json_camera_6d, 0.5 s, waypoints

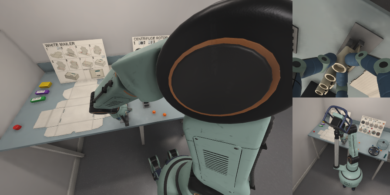R -130 87 594, 14 27 95, -98 17 9, 17, tips 0 -16 145, 13 7 145, -15 10 145. Base. Head -17 53. Camera 1477, 0 -60 -80
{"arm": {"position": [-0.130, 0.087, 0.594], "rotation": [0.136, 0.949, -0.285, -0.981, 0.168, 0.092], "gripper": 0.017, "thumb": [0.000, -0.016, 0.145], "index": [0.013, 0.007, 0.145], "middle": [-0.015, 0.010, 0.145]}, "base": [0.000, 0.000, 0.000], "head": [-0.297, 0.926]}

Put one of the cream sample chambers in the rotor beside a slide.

{"arm": {"position": [-0.066, 0.039, 0.547], "rotation": [-0.320, 0.910, -0.264, -0.904, -0.209, 0.374], "gripper": 0.002, "thumb": [0.000, -0.006, 0.140], "index": [0.001, 0.001, 0.138], "middle": [-0.001, -0.001, 0.138]}, "base": [0.000, 0.000, 0.000], "head": [-0.297, 0.926]}
